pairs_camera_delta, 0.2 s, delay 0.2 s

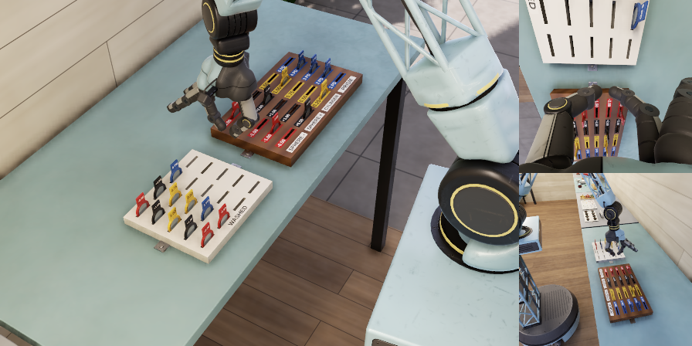R -67 -101 1420, -4 68 73, -85 -41 34, 11, tips 0 -18 175, 30 123 159, 0 16 178, -30 124 158. Camera 996, -4 -73 -69

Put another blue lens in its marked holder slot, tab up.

position x=-77 y=+38 z=-35 rotation rx=+0.0 ry=-0.2 rz=+0.1 grip=+1 thumb thumb_x=+0 thumb_y=+0 thumb_z=+0 index index_x=+0 index_y=+3 index_z=-3 middle middle_x=+0 middle_y=+0 middle_z=+0 ring ring_x=+0 ring_y=+1 ring_z=-1
